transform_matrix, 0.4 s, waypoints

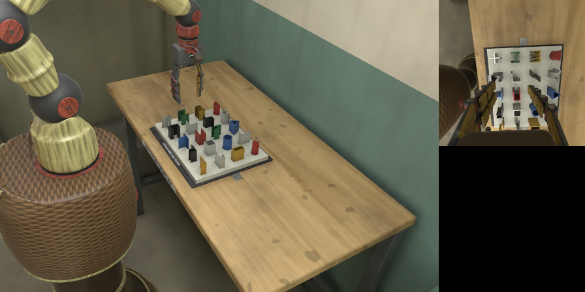R 441 185 189, 0 0 -100, 99 13 0, 70. Base. Camera 70 -939 876, 32 72 -61, 93 -37 4
matrix: -0.128 0.992 -0.004 0.441 0.992 0.128 0.000 0.185 0.000 -0.004 -1.000 0.189; gripper: 0.070
base: 0.000 0.000 0.000

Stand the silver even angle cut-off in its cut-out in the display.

done
